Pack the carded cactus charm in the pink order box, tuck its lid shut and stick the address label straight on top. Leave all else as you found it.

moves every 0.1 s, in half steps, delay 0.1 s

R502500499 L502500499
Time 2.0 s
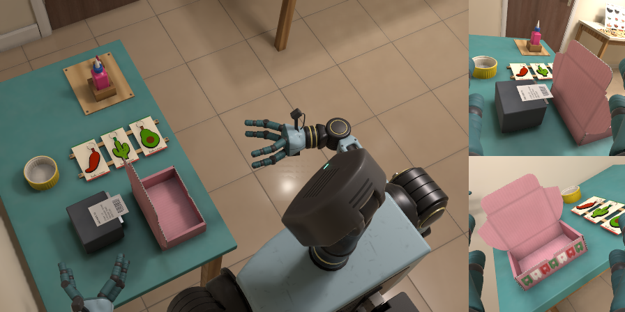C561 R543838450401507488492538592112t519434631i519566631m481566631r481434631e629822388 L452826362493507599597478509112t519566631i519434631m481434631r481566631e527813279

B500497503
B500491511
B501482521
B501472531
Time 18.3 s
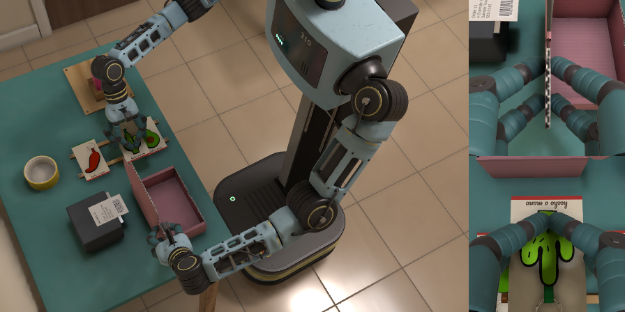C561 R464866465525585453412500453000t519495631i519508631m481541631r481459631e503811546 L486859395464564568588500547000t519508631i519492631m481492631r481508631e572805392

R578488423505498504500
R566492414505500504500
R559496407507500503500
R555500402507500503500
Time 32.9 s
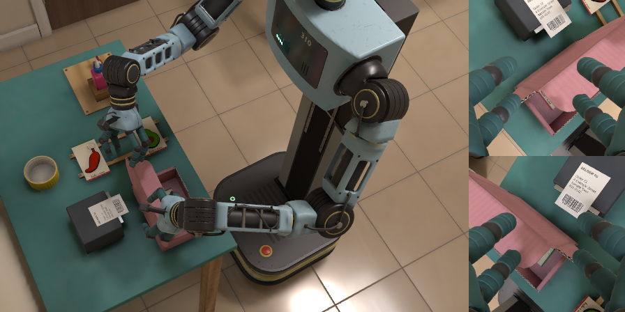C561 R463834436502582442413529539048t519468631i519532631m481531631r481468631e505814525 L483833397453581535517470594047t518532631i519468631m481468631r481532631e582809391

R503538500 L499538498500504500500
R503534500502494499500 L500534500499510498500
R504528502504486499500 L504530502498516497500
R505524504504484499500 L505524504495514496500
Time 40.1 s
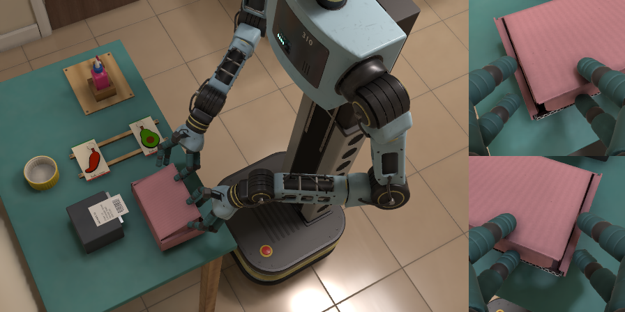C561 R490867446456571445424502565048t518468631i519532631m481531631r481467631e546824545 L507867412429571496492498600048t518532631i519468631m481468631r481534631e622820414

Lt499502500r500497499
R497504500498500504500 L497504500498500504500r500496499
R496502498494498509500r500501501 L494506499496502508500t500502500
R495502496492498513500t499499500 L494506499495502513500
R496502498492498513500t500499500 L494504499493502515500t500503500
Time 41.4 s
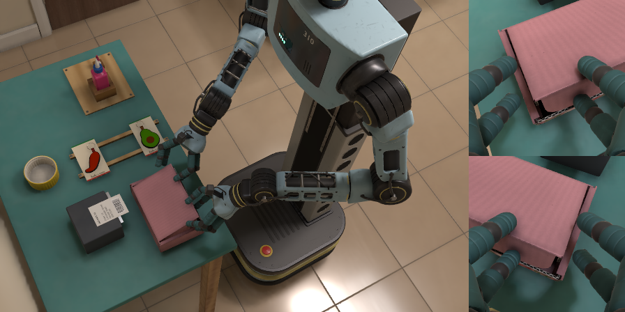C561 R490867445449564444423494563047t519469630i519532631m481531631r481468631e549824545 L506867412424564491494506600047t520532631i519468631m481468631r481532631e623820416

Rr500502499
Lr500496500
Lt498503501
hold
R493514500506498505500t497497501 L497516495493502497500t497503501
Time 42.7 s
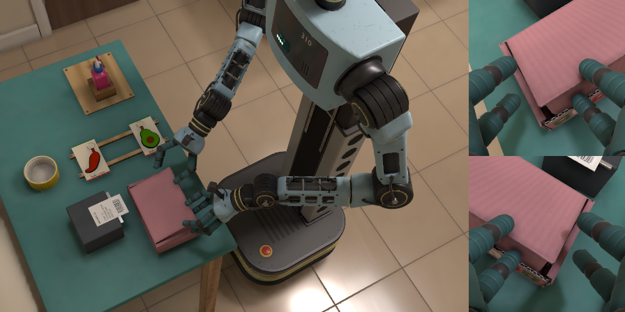C561 R488868444445556438418477553050t517466632i519532631m481531631r481468631e548824548 L505868411418556491505522597049t517534632i519468631m481468631r481530631e625819414

R500500500 L501500502t501499500r500502500
R500504500 L501504502t502498499r500503500
R501506502 L501506502t502498499
Rr500500499
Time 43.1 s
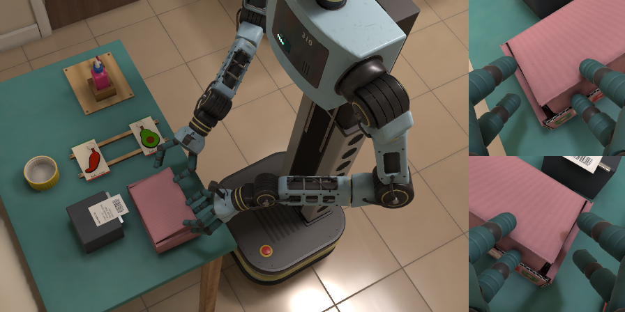C561 R488867444444556438418477553048t519468631i519532631m481531631r481468632e548824548 L505868411418556491505523597049t517533632i519468631m481468631r481530631e625819414

R501504502
hold
R501500502500498500500
R501500502
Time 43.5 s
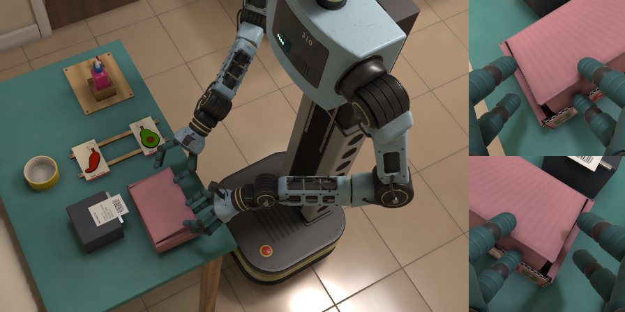C561 R488868445444555438418477553048t519468631i519532631m481531631r481468631e548824548 L505868411418556491505523597048t518532631i519468631m481468631r481532631e625819414

hold
L501500502
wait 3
L500502500
hold
hold
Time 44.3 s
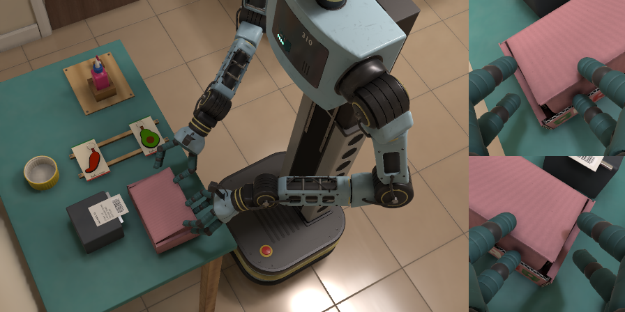C561 R488868445445556438418477552048t519468631i519532631m481531631r481468631e548823548 L505868411418556491505523597048t518532631i519468631m481468631r481532631e625819414

hold
R498500501506506488500e487502495 L502500499507494490500t501500501
R497500502510512476500 L500500497514490478500
R497500502513516466500 L500500497518486470500
R497500502515518462500 L499500496518484467500e465508485
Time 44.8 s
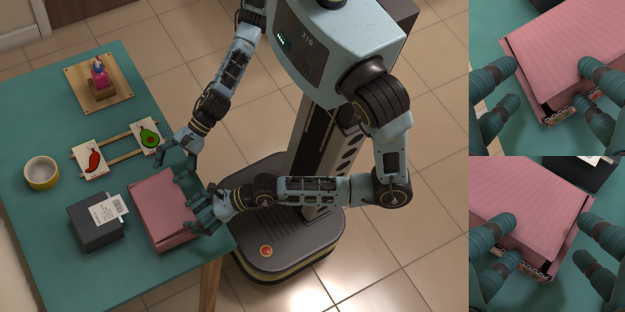C561 R488868445446560441418480554048t519468631i519532631m481531631r481468631e546824547 L505869411421561491504519598047t519532631i519468631m481468631r481532631e623820414

R497500502515516462500 L500500497520484466500
R498500504516516464500 L500500497520484466500
R500502503515514465500e481504462 L502502499520486469500t499500499
R501504504514512471500 L503506500516488474500
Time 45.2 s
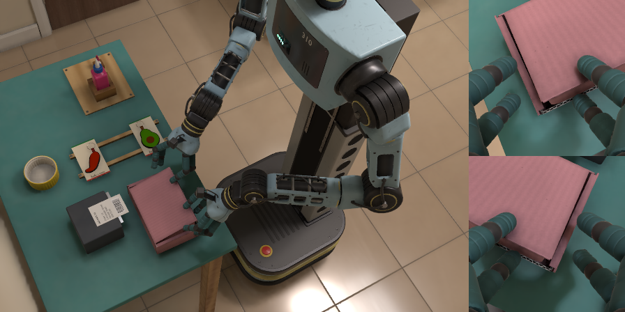C561 R487869445456576452421493561048t519468631i519532631m481531631r481468631e543825541 L505869410435576492497507600047t520532632i519468631m481468631r481532631e617821412

R503512505509508481500 L506512501510492483500
R506518505 L507520503t499500500
R508522504500502497500 L507524503
R508524504 L507526503
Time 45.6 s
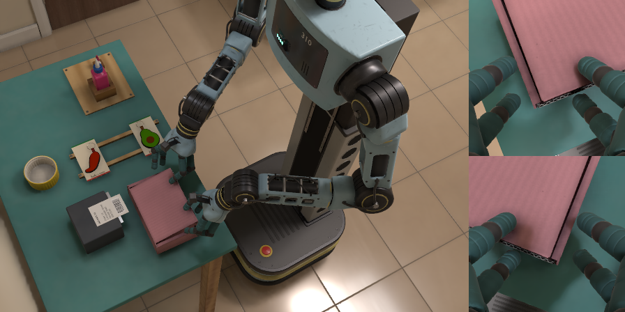C561 R487871446464584459424500565048t519468631i519532631m481531631r481468631e541825537 L506871410445583495492500600048t519532631i519468631m481468631r481532631e613822412

R505526504 L507526503
R505526504 L505526504
R504518502 L504518502
hold
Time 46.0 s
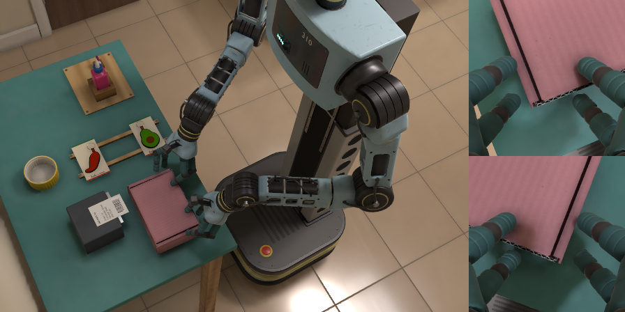C561 R488876447464584459425500566048t519468631i519532631m481531631r481468631e542825538 L507876410445583495491500600048t518532631i519468631m481468631r481532631e613822413

hold
hold
R500478500 L501480502
R500454500 L501456502
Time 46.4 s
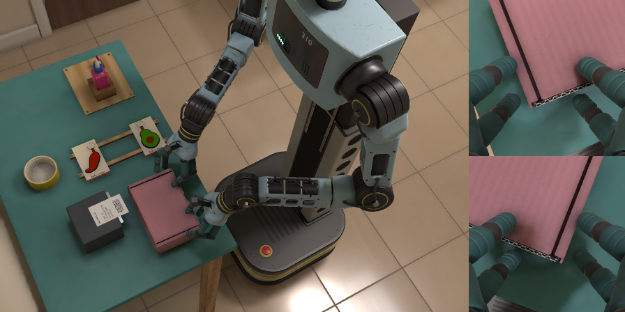C561 R489877447464584459424500566048t519468631i519532631m481531631r481468631e542825538 L507877410445583495491500600048t519532631i519468631m481468631r481532631e613822413

R500426500e491500501 L500424500
R500412500501498502500t500506500i500494500m500494500r500506500 L499408498501504502500t500494500i500506500m500506500r500494500
R495420496507492507500t500512500i500488500m500488500r500512500 L494420495502512506500t500488500i500512500m500512500r500488500
R489440488512484514500t500512500m500488500 L486442488504524509500t500488500i500512500m500512500r500488500
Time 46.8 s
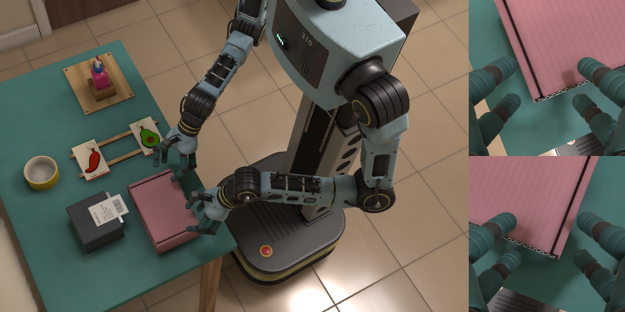C561 R488866446464584459424500565046t519469631i519531631m481531631r481469631e542825538 L507866410445583495492500600046t518531631i519469631m481469631r481531631e614822412

R483464483517476520500t500502499i500497499m500496499r500503499 L480464482505532514500t500488500i500512500m500512500r500488500
R479478478521472522500t500510496i500484495m500483494r500516495 L477478477507538517500t500494498i500510497m500510497r500490497e498474438
R479486478522470524500t500503500i500496500m500495499r500504500 L477486477508540519500t500497500i500504500m500504500r500495500
R479490481522470524500t500512497i500484495m500483494r500516495 L477488475508542519500t500493498i500510496m500511496r500489496
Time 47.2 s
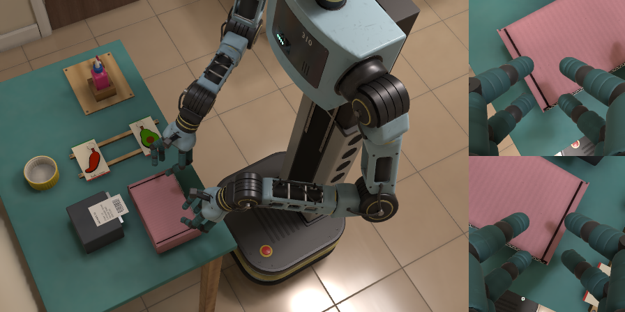C561 R486858444461584462418486555024t519480630i519520630m481519630r481480630e536825535 L504858408440580507509498600017t518517631i519483631m481483631r481517631e613819404

R479492481520470525500t500498502i500503502m500505502r500497502 L477488475507542520500t500486495i500521491m500521491r500479491
R479494481520470525500t500504499i500492498m500493498r500508498 L477488475507540520500t500498500i500503499m500504499r500496499
R481496479522470524500t500495502i500507503m500509503r500493503 L475488476507540520500t500505503i500492504m500492504r500508504
R479496481522470524500 L475488476508540519500i500490505m500491504r500509504
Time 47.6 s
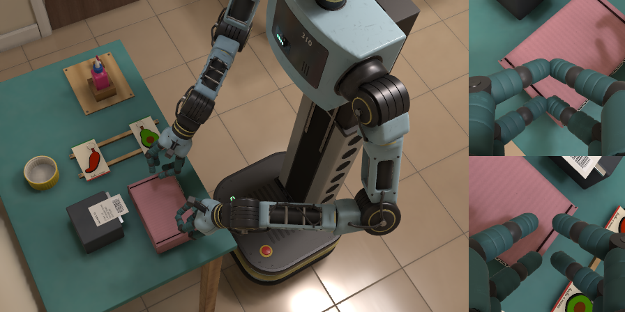C561 R482857440455582465413468536011t519485630i519512629m481511628r481488629e529824531 L499857404436572526534496594000t518508628i519495626m481494627r481506627e611814394

R479500481522470524500m500508503 L474488474507542517500
R478502479520470525500 L474488474506542518500
R478504479519470523500 L474488477507542520500
R481506479519470523500 L475488479507540520500
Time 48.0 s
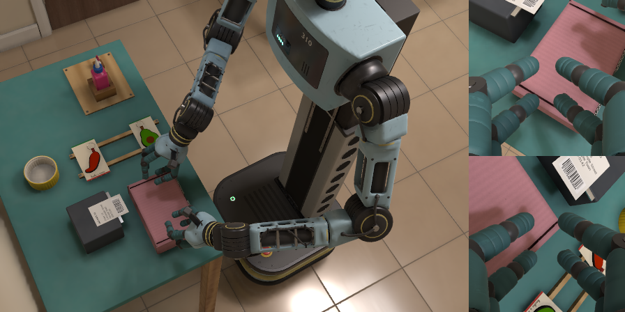C561 R478857436449580468414451515019t519482631i519517631m481518631r481483631e523823528 L495855400438564545556497583012t518515631i519486631m481485631r481514631e604812390

R479508481522470524500e464486487 L473488480507540520500
R479510481522470524500 L473488480506540518500
R479512481522468524500 L472488478506542518500
R479514481520468525500 L475488479506540518500
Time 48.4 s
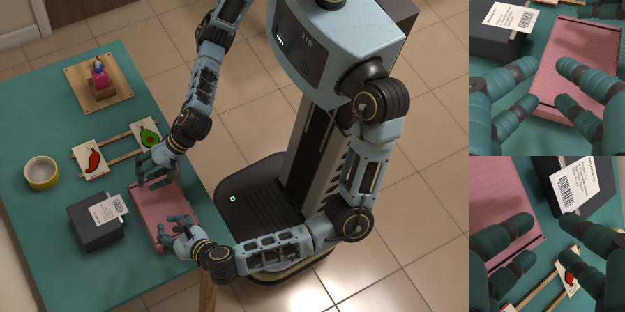C561 R474858432444576468421439493019t519482631i519517631m481518631r481482631e517820525 L490853396444554563575501566013t518515631i519485631m481485631r481515631e592810389

R479514481520470525500 L484490487504528512500
R480512482519472523500
R487506489513480515500
hold
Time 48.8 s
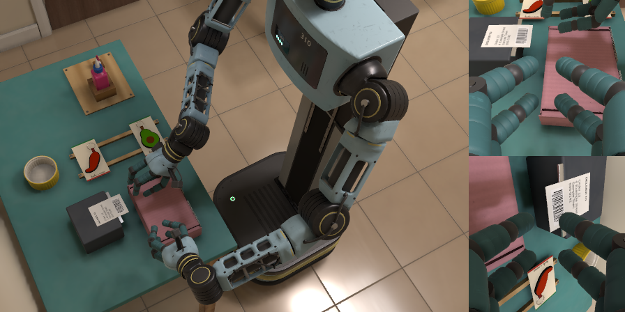C561 R469861428439572467434430471019t519482631i519517631m481518631r481482631e513818522 L487851393453548574586506551013t518515631i519485631m481485631r481515631e578806388

hold
R501500502
hold
hold
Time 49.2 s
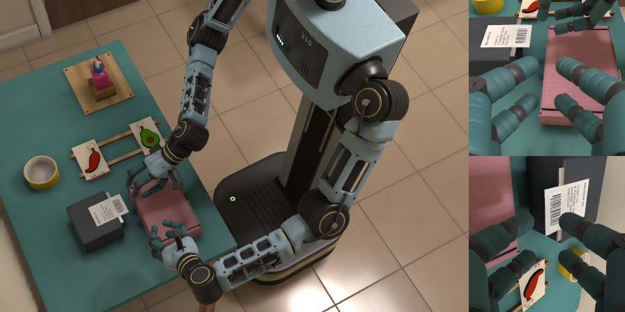C561 R469861427438571466438429466019t519482631i519517631m481518631r481482631e512818522 L487851393453548574586506551013t518515631i519485631m481485631r481515631e578806388

hold
hold
L502496503
hold
L501498504
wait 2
R487520495
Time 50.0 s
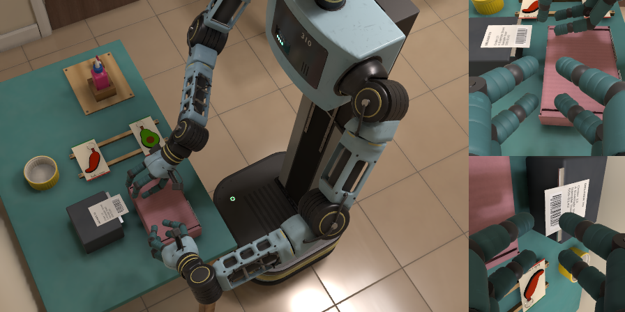C561 R469861427438571466438429466019t519482631i519517631m481518631r481482631e512818522 L487851393453548574586506551013t518515631i519485631m481485631r481515631e579806388

R472542485
R461550479
R459542477 L501498502
R459528480
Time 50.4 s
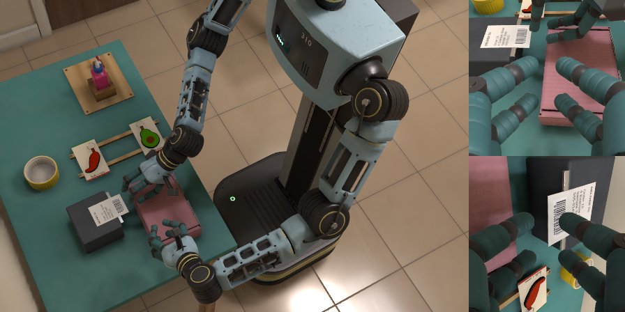C561 R465867425438571466438429466019t519482631i519517631m481518631r481482631e512817518 L487851393453549573586506551013t518515631i519485631m481485631r481515631e578806388

R462512481
R471498486
R481488491
R493488497 L502498503
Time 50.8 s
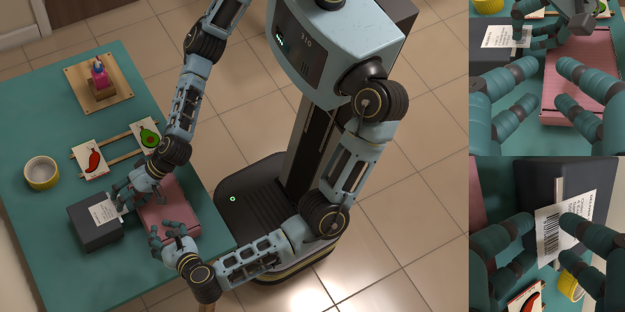C561 R458871421438571466438429466019t519482631i519517631m481518631r481482631e511815512 L487851393453548574586506551013t518515631i519485631m481485631r481515631e579806388

hold
R500496503
hold
hold
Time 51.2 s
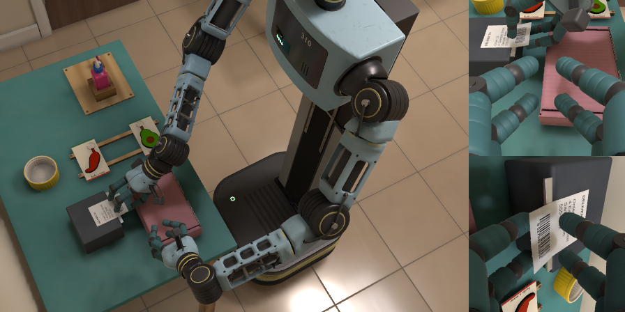C561 R457869421438571466438429466019t519482631i519517631m481518631r481482631e510814512 L487851393453548574586506551013t518515631i519485631m481485631r481515631e579806388

Rt500504500i500496500m500495500r500504500
R501498502
Rt500504500i500496500m500495500r500504500
Rt500504500i500496500m500495500r500504500
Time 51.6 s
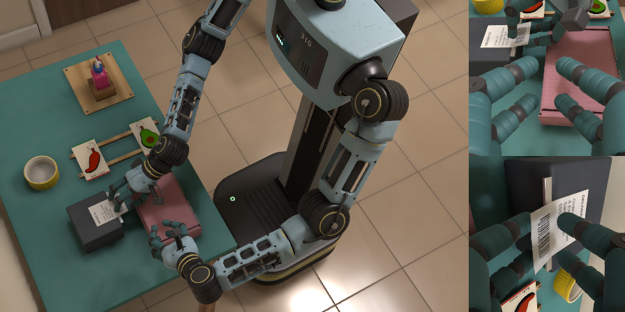C561 R457869421438571466438429466014t519485631i519515631m481515631r481485631e510814512 L487851393453548574586506551013t518515631i519485631m481485631r481515631e579806388

Rt500504500i500496500m500495500r500504500
Rt500504500i500496500m500495500r500504500
Rt500504500i500496500m500495500r500504500
Rt500504500i500496500m500495500r500504500
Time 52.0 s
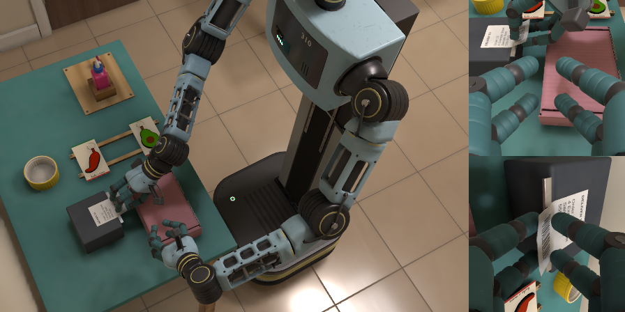C561 R457869420438571466438429466005t519490631i519511631m481510631r481489631e510814512 L487851393453548574586506551013t518515631i519485631m481485631r481515631e579806388

Rt500504500i500496500m500496500r500504500
Rt500504500i500496500m500499500r500504500
Rt500501499i500497499m500496498r500503499
Rt500504497i500492496m500490495r500507496
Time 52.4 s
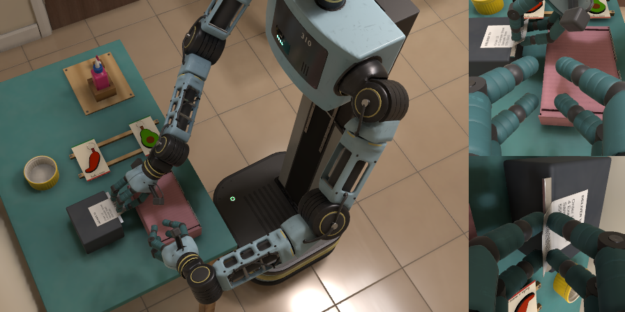C561 R457869420438571466438429466000t519493631i519508631m481507632r481492631e510814512 L487851393453548574586506551013t518515631i519485631m481485631r481515631e579806388

Rt500507496i500488494m500485493r500511494
Rr500511494
hold
hold
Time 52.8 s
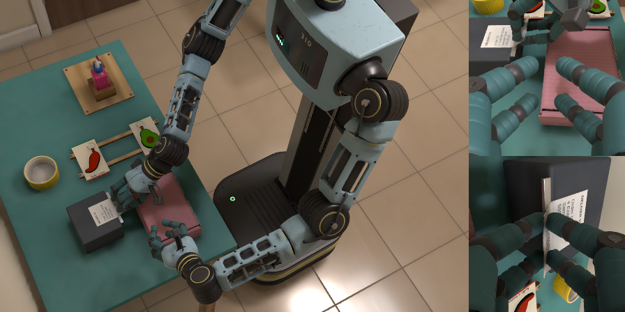C561 R457869420438571466438429466000t519494630i519506631m481506631r481493630e510814512 L487851393453548574586506551013t518515631i519485631m481485631r481515631e579806388

R500490503m500487494
R498480501
R496470501
R494466499
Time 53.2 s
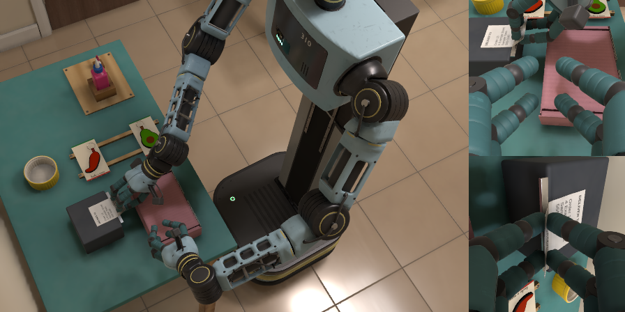C561 R456868420438571466438429466000t519494630i519506631m481505631r481493630e510814512 L487851393453548574586506551013t518515631i519485631m481485631r481515631e579806388

R493460497e484490499
R492454499e482488498
R494444499
R503438500
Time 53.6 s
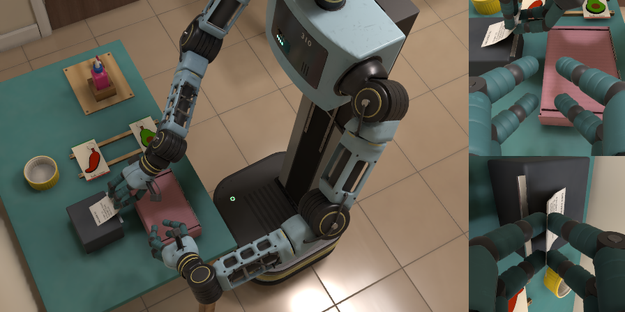C561 R455862420438571466438429466000t519494630i519506631m481505631r481493630e508813512 L487851393453548574586506551013t518515631i519485631m481485631r481515631e579806388

R528450505500502503500
R555468508498502504500
R580488512497504507500
R594500514497504507500
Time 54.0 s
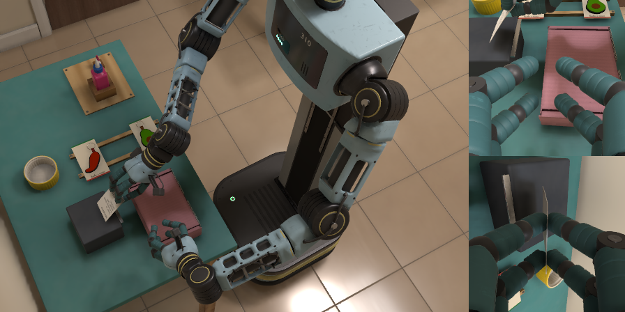C561 R459853420437570466438429466000t519494630i519506631m481505631r481493630e508813514 L487851393453548574586506551013t518515631i519485631m481485631r481515631e579806388

R602508516497504507500
R604510515496504505500e539522514
R605510514496504508500e540520511
R600508513
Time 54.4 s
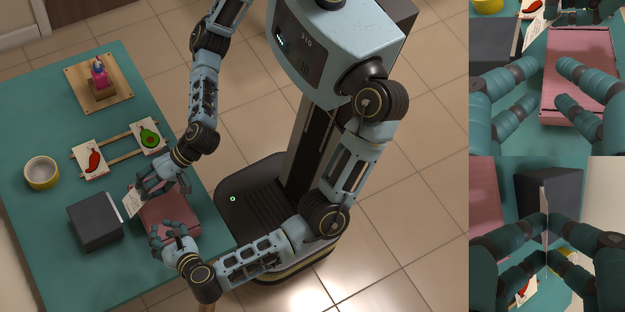C561 R476854422434567466440426469000t519494630i519506631m481505631r481493630e515818517 L487851393453548574586506551013t518515631i519485631m481485631r481515631e579806388

R571506511498502504500
hold
hold
hold
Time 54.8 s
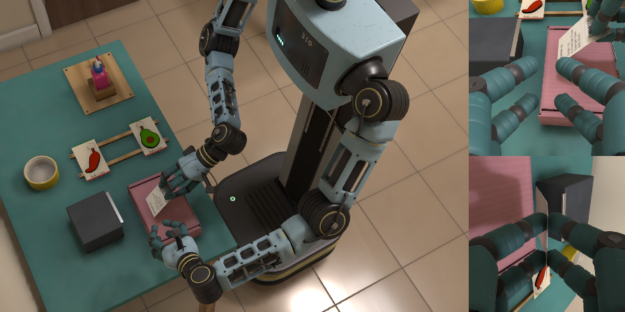C561 R489855424432564466442424471000t519494630i519506631m481505631r481493630e520820519 L487851393453548574586506551013t518515631i519485631m481485631r481515631e578806388

hold
hold
R502520503 L486516539
R502538503 L472534571
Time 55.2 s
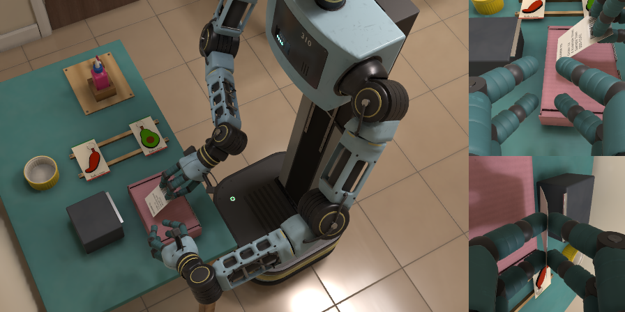C561 R489855424432565466442424471000t519494630i519506631m481505631r481493630e520820519 L487851393453548574586506551013t518515631i519485631m481485631r481515631e578806388

R503550505 L463546590500502500500
R503548505 L465546582
R509540506 L474540563
R512534506 L482536547
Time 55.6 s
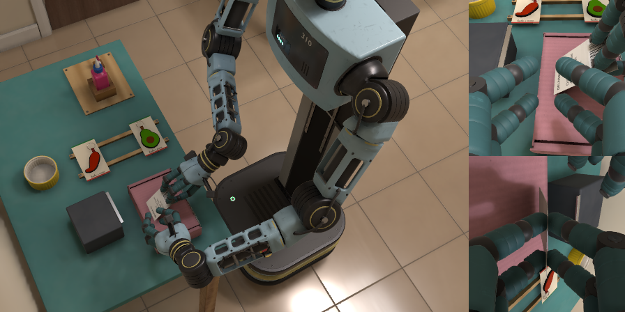C561 R489862424431565466442424471000t519494630i519506631m481505631r481493630e522821519 L482858405453548574586506551013t518515631i519485631m481485631r481515631e574808394

R515528507 L489534537
R515524507i500489494m500487493 L490534531
R510518507 L493532522
R506512505 L494530516
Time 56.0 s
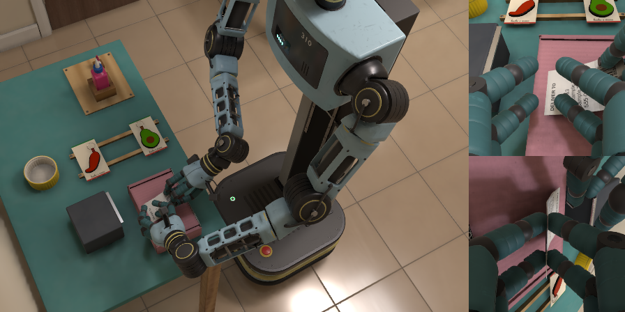C561 R491868425432565466442424471000t519494630i519506630m481505631r481493630e524821519 L479865412453548574586506551013t518515631i519485631m481485631r481515631e570808399

L497530507
R502504503 L501528504
L502520503
hold
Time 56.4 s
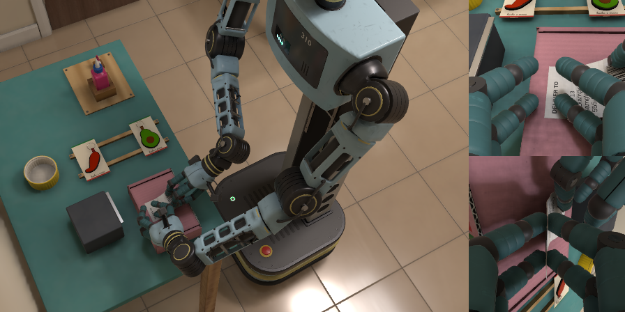C561 R492870425432565466442424471000t519494630i519506630m481505631r481493630e524822519 L478870414453548574586506551013t518515631i519485631m481485631r481515631e564806402

hold
hold
hold
hold
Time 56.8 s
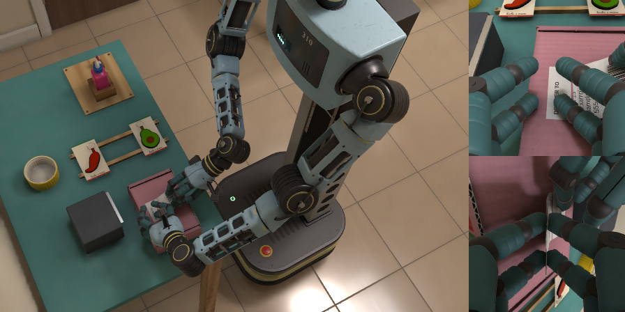C561 R492870425432564466442424471000t519494630i519506630m481505631r481493630e524822519 L478870414453548574586505551013t518515631i519485631m481485631r481514631e563805402

R500500500 Lr500501501
hold
Lr500502501
hold
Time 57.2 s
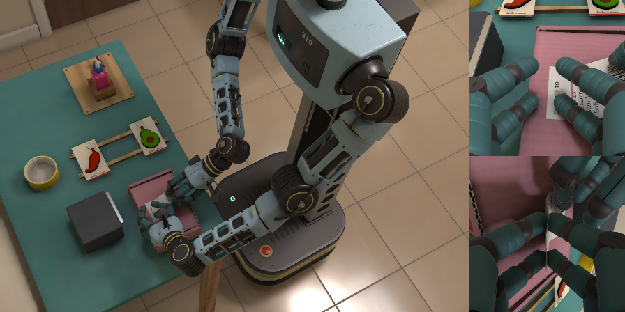C561 R492870425432565466442424471000t519494630i519506630m481505631r481493630e524822519 L478871414453548574586505551013t518515631i519485631m481485631r481514631e562805402

Rt500504498i500492496m500491496r500507497
R501498502t500501500i500498499m500497499r500502499
Rt500499500i500501500m500501500r500499500 L503506500
R501498502500498500500t500497500i500504500m500504500r500497500 Lr500503501
R501498502502498499500t500494500i500506500m500507500r500495500
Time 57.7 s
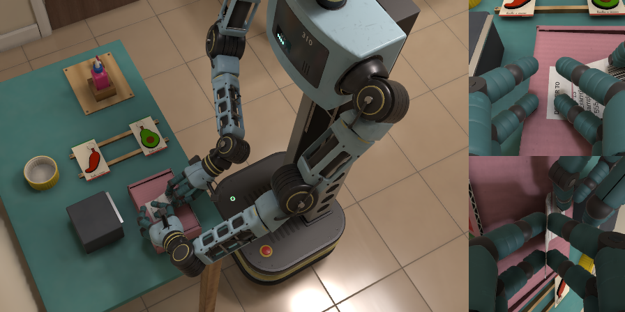C561 R492870425432565466442424471000t519493630i519507630m481506631r481492630e524822519 L478871414453548574586505551013t518515631i519485631m481485631r481515631e562805402

R501500502500498497500t500491500i500508500m500510500r500491500 L504506502
R501500502502496496500t500491500r500490500
R502502503505490489500t500493501i500504501r500491501
R505502504510484483500t499495501m500502500r500493501 Lr500502502
